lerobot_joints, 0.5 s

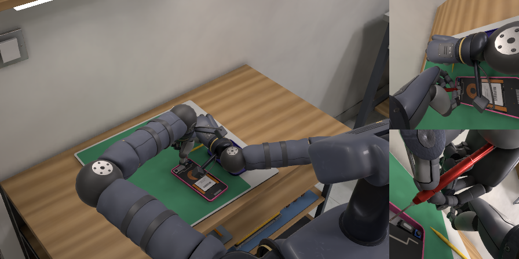R joints 69 12 -91 79 -20 -59 83, 718 37 836, 77 -5 -64, 62 31 73, 0, tips 35 65 102, 21 42 64, 5 40 64, -10 38 59, -22 38 55. L joints 100 33 -105 92 80 -61 29, 590 114 843, -12 20 -97, -83 51 21, 0, tips 18 -36 106, 18 -57 108, 6 -45 63, -10 -43 56, -22 -42 51. Torso joints 560. Base. Camera -283 470 1796, 69 -31 -66, -39 -92 2
{"right_j1.pos": 69.3, "right_j2.pos": 12.5, "right_j3.pos": -91.3, "right_j4.pos": 78.9, "right_j5.pos": -19.6, "right_j6.pos": -59.5, "right_j7.pos": 83.1, "right_grip.pos": 0, "right_thumb_x.pos": 34.7, "right_thumb_y.pos": 65.1, "right_thumb_z.pos": 101.9, "right_index_x.pos": 20.7, "right_index_y.pos": 41.7, "right_index_z.pos": 63.9, "right_middle_x.pos": 5.4, "right_middle_y.pos": 40.0, "right_middle_z.pos": 64.2, "right_ring_x.pos": -9.9, "right_ring_y.pos": 38.0, "right_ring_z.pos": 59.0, "right_little_x.pos": -22.1, "right_little_y.pos": 37.8, "right_little_z.pos": 54.8, "left_j1.pos": 99.7, "left_j2.pos": 33.0, "left_j3.pos": -104.5, "left_j4.pos": 92.2, "left_j5.pos": 80.3, "left_j6.pos": -61.0, "left_j7.pos": 29.2, "left_grip.pos": 0, "left_thumb_x.pos": 18.2, "left_thumb_y.pos": -36.1, "left_thumb_z.pos": 106.5, "left_index_x.pos": 18.5, "left_index_y.pos": -56.7, "left_index_z.pos": 107.7, "left_middle_x.pos": 5.9, "left_middle_y.pos": -45.3, "left_middle_z.pos": 63.1, "left_ring_x.pos": -9.8, "left_ring_y.pos": -43.2, "left_ring_z.pos": 56.0, "left_little_x.pos": -21.9, "left_little_y.pos": -41.6, "left_little_z.pos": 50.7, "t1.pos": 560.4, "forward.pos": 0.0, "left.pos": 0.0, "turn_left.pos": 0.0}

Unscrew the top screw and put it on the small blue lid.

{"right_j1.pos": 69.3, "right_j2.pos": 12.5, "right_j3.pos": -91.4, "right_j4.pos": 78.9, "right_j5.pos": -19.6, "right_j6.pos": -59.5, "right_j7.pos": 83.1, "right_grip.pos": 0, "right_thumb_x.pos": 34.3, "right_thumb_y.pos": 65.5, "right_thumb_z.pos": 101.7, "right_index_x.pos": 20.6, "right_index_y.pos": 41.7, "right_index_z.pos": 64.5, "right_middle_x.pos": 5.4, "right_middle_y.pos": 39.7, "right_middle_z.pos": 64.3, "right_ring_x.pos": -9.9, "right_ring_y.pos": 38.0, "right_ring_z.pos": 58.9, "right_little_x.pos": -21.8, "right_little_y.pos": 37.4, "right_little_z.pos": 55.0, "left_j1.pos": 98.6, "left_j2.pos": 33.9, "left_j3.pos": -102.4, "left_j4.pos": 90.8, "left_j5.pos": 84.8, "left_j6.pos": -59.6, "left_j7.pos": 14.7, "left_grip.pos": 0, "left_thumb_x.pos": 18.5, "left_thumb_y.pos": -44.3, "left_thumb_z.pos": 101.5, "left_index_x.pos": 19.7, "left_index_y.pos": -51.1, "left_index_z.pos": 105.0, "left_middle_x.pos": 6.0, "left_middle_y.pos": -45.3, "left_middle_z.pos": 63.1, "left_ring_x.pos": -10.0, "left_ring_y.pos": -42.5, "left_ring_z.pos": 55.7, "left_little_x.pos": -21.6, "left_little_y.pos": -41.7, "left_little_z.pos": 50.6, "t1.pos": 560.4, "forward.pos": 0.0, "left.pos": 0.0, "turn_left.pos": 0.0}
